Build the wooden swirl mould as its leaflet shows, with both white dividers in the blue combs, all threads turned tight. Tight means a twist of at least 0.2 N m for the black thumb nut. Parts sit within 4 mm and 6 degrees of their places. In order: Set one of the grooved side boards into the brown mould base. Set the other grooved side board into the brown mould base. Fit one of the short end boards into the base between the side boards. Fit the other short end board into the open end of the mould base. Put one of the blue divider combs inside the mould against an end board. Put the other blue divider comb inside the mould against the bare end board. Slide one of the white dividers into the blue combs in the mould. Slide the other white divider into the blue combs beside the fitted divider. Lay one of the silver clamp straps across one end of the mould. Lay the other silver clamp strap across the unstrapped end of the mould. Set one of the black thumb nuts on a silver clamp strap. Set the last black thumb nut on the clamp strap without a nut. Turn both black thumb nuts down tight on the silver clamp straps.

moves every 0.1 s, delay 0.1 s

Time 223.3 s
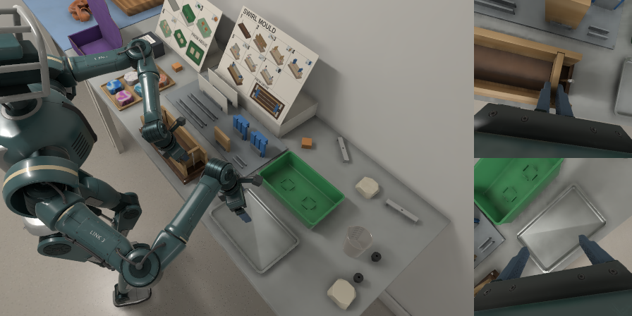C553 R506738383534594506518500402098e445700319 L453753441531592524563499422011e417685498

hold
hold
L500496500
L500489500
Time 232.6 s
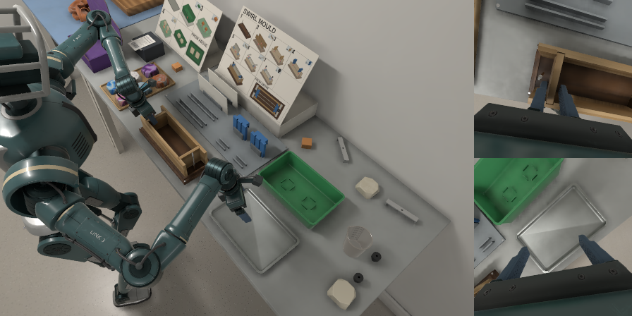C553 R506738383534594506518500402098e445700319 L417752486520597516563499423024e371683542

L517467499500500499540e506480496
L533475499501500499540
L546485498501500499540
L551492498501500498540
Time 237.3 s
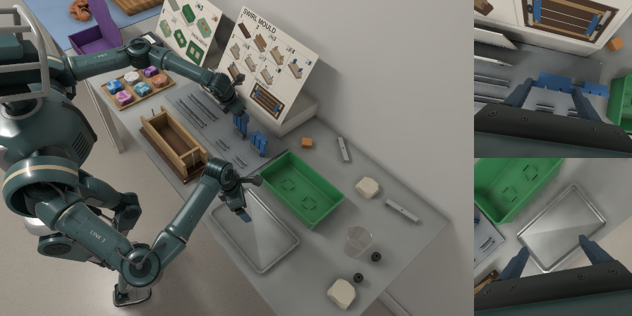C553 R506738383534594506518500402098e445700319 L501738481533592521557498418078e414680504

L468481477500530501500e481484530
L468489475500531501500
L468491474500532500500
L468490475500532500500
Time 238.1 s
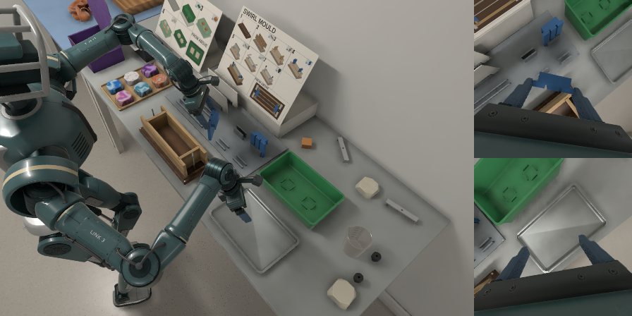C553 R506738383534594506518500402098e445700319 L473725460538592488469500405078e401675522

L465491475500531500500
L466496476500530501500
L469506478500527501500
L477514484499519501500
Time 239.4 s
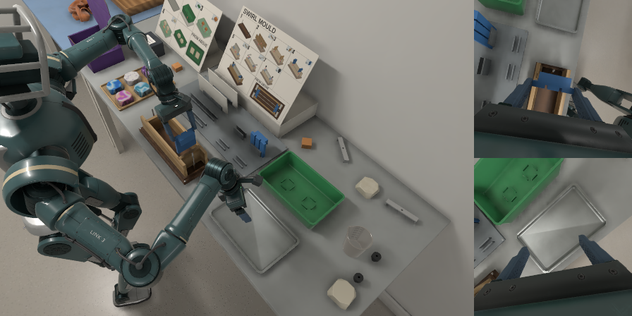C553 R506738383534594506518500402098e445700319 L454729447525592469422500437078e398679526

L500508500
L500510500
L500512499
L501515499
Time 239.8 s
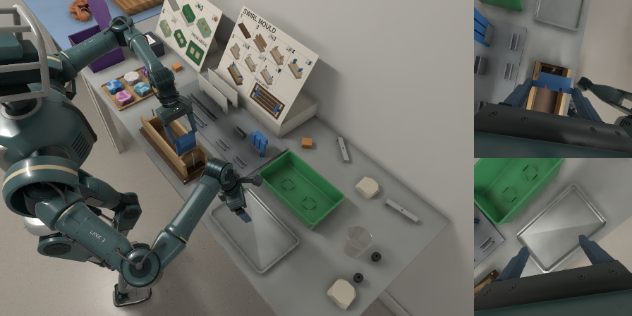C553 R506738383534594506518500402098e445700319 L454733447524592469422499437078e398681526

L501519499
L501521500
L501521499
L500519499
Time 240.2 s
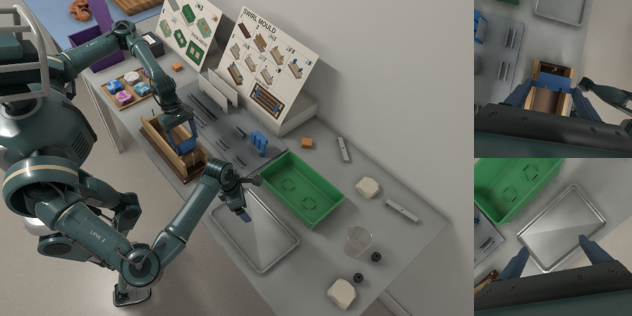C553 R506738383534594506518500402098e445700319 L455741446524592469422499437078e399686525

L500515500
L500510500
L500507500
L500505500
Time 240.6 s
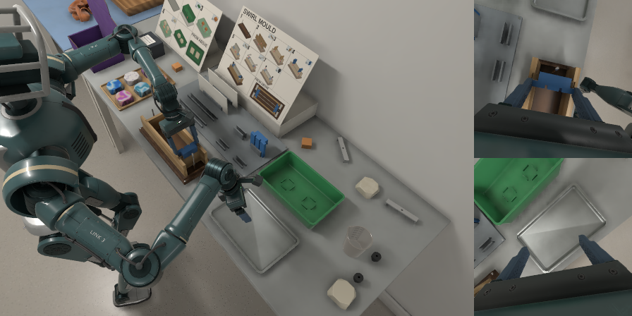C553 R506738383534594506518500402098e445700319 L455747446525592469422499437078e399688525

hold
hold
L500501500500500500514
hold
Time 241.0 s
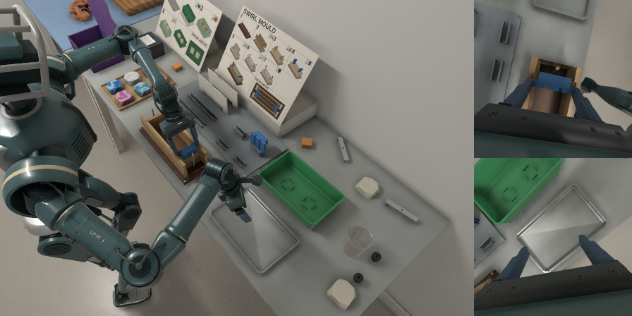C553 R506738383534594506518500402098e445700319 L455748446525592469422499437080e399689525

hold
hold
R499500499 L500498500
R496499494500503500500 L500493500
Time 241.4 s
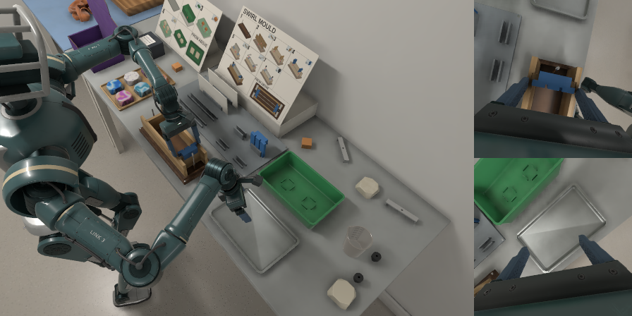C553 R506738383534594506518500402098e445700319 L455748446524592469422499437092e399689525

R491498487500506500500 L499486501500499500500
R483496475500512500500 L496475507500495500500
R475494464500517500500 L492469517501491500460
R470493457500521500500 L486477532501484501460e475484521
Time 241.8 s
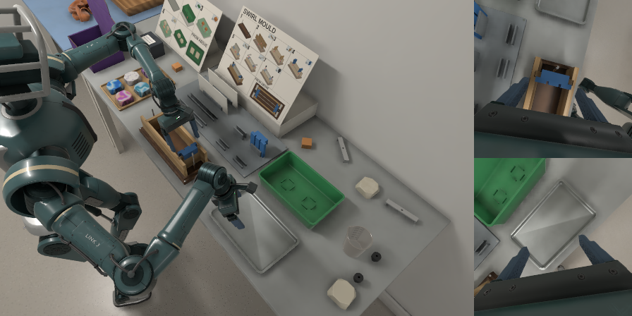C553 R499737373535594501501500400098e440698311 L453738450527592471427500432088e396684528

R468493454499523500500 L481489544500477501460e464489527
R467493453499523500500 L478498550500473501466e459495527
R466494452500523501500 L478501552500471501500e457498524
R466493452500523501500 L478501551500471501500
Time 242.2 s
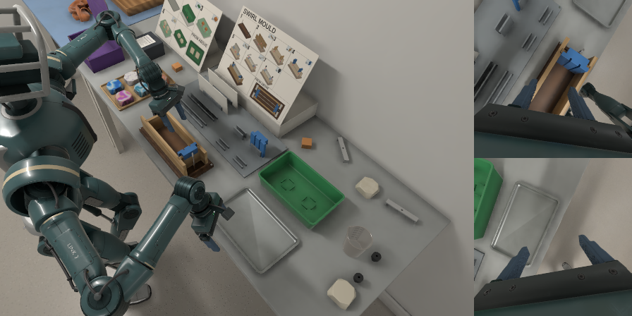C553 R485734353533594489468500405098e426693297 L444736470534592483457499410052e379681539

R467493452500523500500 L477501551500470501500
R468493456499522500500 L477501551501470502500
R471494460499519501500 L477501552501470502500
R479496470500514501500 L476501552501470501500
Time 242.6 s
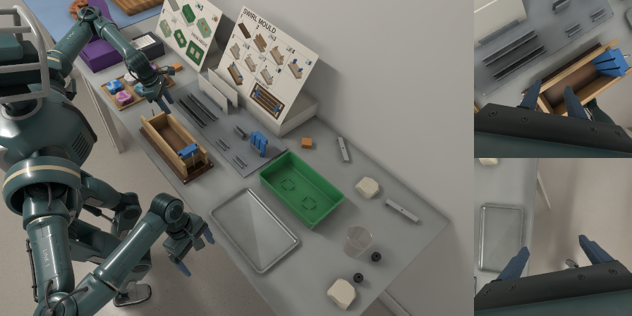C553 R471731334528594479440500420098e408685288 L434736492537593499501498400045e360682545

R487498481500509500500 L476502551500471501500
R494499492 L476502551500471501500e459502503
R498500498 L476501551501472502500e463501501
L477501548501474502500e467502499
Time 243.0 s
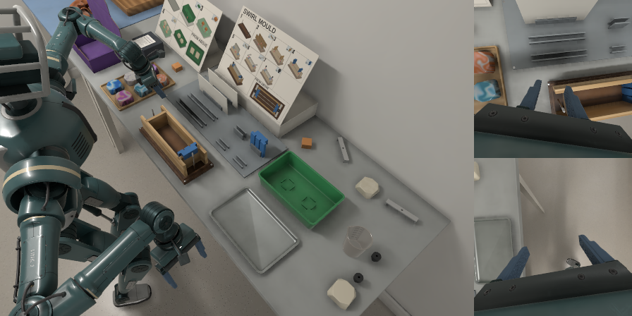C553 R467731329526594477433500425098e403682286 L423737514533594514543499410045e342684547

L479501542501477501500
L485501531501484501500
L491500519500491501500
R501500500 L496500509500496500500
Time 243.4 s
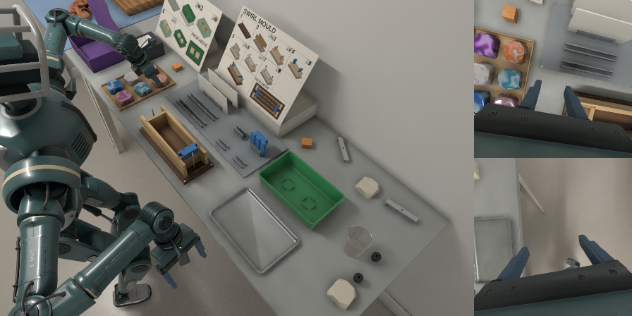C553 R467731329526594477433500425098e403682286 L417737528527594521564499423045e333685546

hold
hold
hold
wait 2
B499498504
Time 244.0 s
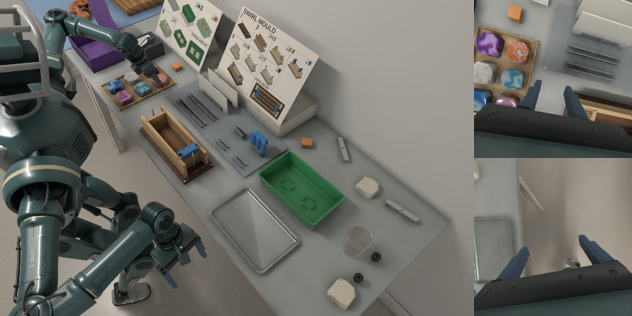C553 R467731329526594477434500425098e403682286 L416737529527594522565499424045e332685546

B499495511
B499491519
B500488526
B500485533
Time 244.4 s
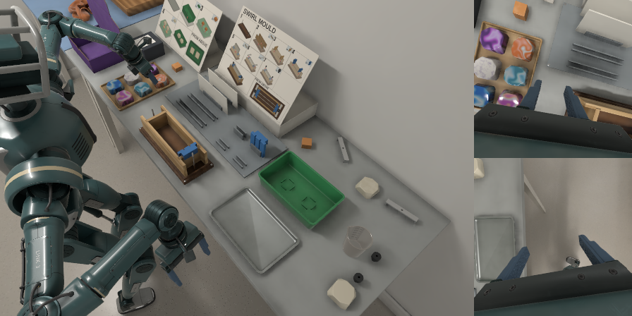C553 R472731332527594478437500422098e410682286 L411737529526594523569499427045e326685541

B499481540
B499478547
B499475554
B499473560
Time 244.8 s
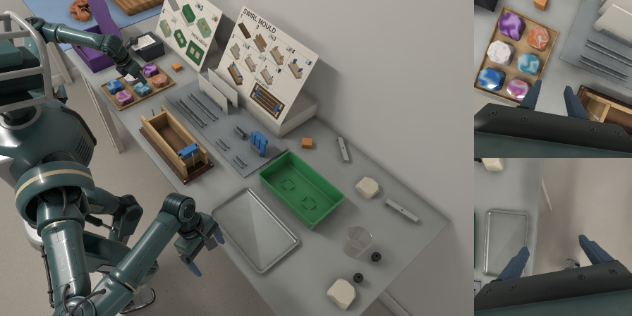C553 R485731340530594482449500414098e430682286 L397737527522594527578499437045e311685528

B499471565
B499468569
B499466573
B500465577
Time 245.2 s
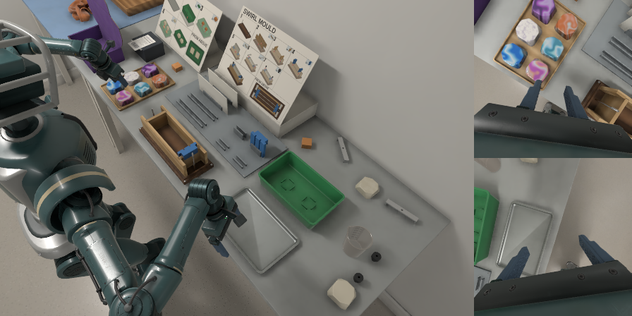C553 R501731356533594489467500405098e458682292 L377737521516594531589499455045e293685505

B500464580
B500462582
B500461584
B500461584
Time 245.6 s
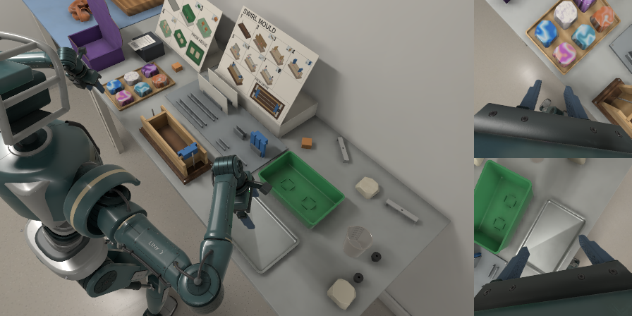C553 R515731379535594497491500400098e489682307 L355737509509594534597499478045e277685473

B500462584
B499462584
B499463582
B500463580
